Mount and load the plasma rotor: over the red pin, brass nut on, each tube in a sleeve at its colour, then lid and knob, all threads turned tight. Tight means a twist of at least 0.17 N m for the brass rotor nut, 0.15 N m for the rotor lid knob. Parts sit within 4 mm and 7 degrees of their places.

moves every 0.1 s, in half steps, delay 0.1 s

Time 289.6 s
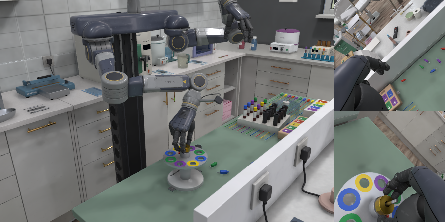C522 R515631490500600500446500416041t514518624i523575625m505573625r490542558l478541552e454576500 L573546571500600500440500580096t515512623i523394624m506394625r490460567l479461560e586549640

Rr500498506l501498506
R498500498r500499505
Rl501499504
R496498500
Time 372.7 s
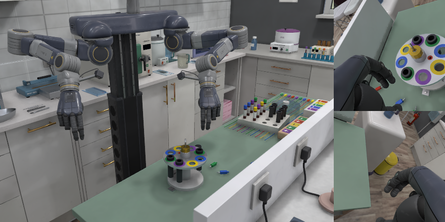C522 R426606474500600500523500403045t515517624i524577625m507577626r490540566l479539560e357542547 L540619517500600500500500600037t515479625i524427626m506427626r490460566l479460559e583551607

L581508571500496500500e524500596
L581510571502494500500e515498591
L581510569e509496592
L579508569500496500500e501494589
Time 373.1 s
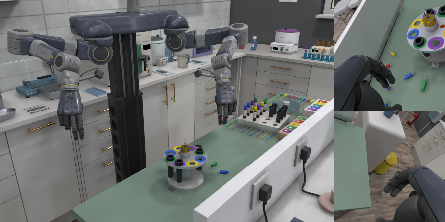C522 R426606474500600500523500403045t515517624i524577625m507577626r490540566l479539560e357542547 L558621532500600500496500600037t515479625i524427626m506427626r490460566l479460559e587550628

L579508571500496500500e495500589
L581508571500496500500e490504586
L581508569500494500500e487506578
L581510569e484512570
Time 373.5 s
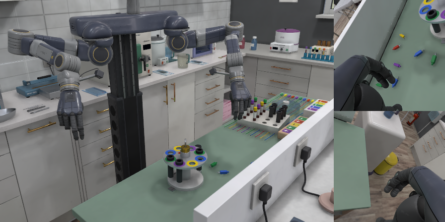C522 R426606474500600500523500403045t515517624i524577625m507577626r490540566l479539560e357542547 L576623547500600500492500600037t515479625i524427626m506427626r490460566l479460559e585551648

L581510569500496500500
L579510569500496500500
L579508571502496498500
L581508571502496498500e478522549
